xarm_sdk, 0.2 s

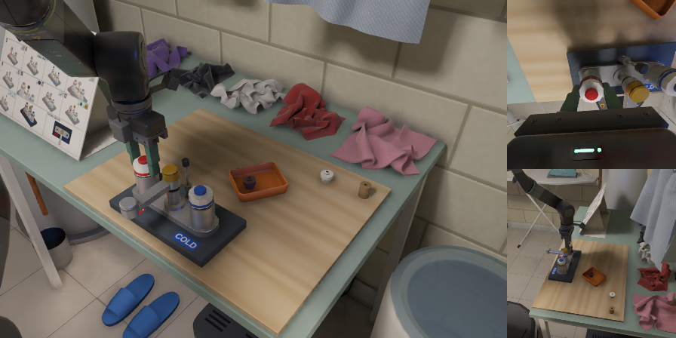R 479 316 113, 1 0 -100, 7 -100 0, 43. Base. Camera 119 -284 619, 59 52 -61, 66 -75 1
arm.set_servo_cartesian([478.9, 315.9, 112.7, 179.9, -0.3, 3.8])
arm.set_gripper_position(334)
base.move(0.0, 0.0, 0.0)

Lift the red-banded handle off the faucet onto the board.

arm.set_servo_cartesian([478.8, 316.0, 121.0, 179.9, -0.3, 3.8])
arm.set_gripper_position(210)
base.move(0.2, 0.2, 0.0)
